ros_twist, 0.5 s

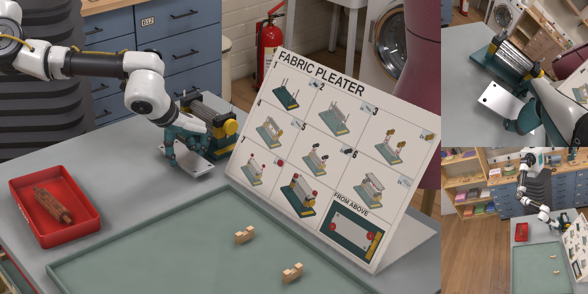R 427 -489 23, 0 0 -100, 82 57 0, 50, tips 16 14 124, 24 79 125, 6 79 125, -10 40 63, -21 39 57. Base. Camera 434 -1702 786, 5 85 -52, 100 -6 0

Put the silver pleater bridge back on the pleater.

twist: {linear: {x: -0.001, y: 0.000, z: 0.021}, angular: {x: 0.00, y: 0.00, z: 0.00}}
gripper: {position: 0.035}
thumb: {thumb_x: -0.001, thumb_y: 0.003, thumb_z: -0.003}
index: {index_x: 0.000, index_y: -0.008, index_z: -0.002}
middle: {middle_x: 0.000, middle_y: -0.006, middle_z: -0.003}
ring: {ring_x: 0.000, ring_y: 0.000, ring_z: -0.009}
little: {little_x: 0.000, little_y: 0.000, little_z: -0.006}
cmd_vel: {linear: {x: 0.000, y: 0.000}, angular: {z: 0.000}}
